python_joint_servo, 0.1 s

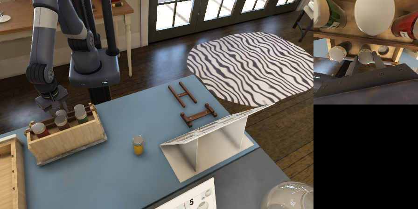R joints 15 29 99 0 52 -54, 446 -102 125, 0 0 -100, 63 -77 0, 42. Torso joints 542. Base. Camera 1051 166 820, -63 18 -75, 21 98 5
arm.servo_j([0.258, 0.510, 1.724, -0.002, 0.906, -0.942])
arm.gripper.move(0.042)
torso.move(0.542)
base.move(0.000, 0.000, 0.000)

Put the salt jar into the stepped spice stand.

arm.servo_j([0.258, 0.522, 1.727, -0.002, 0.891, -0.942])
arm.gripper.move(0.032)
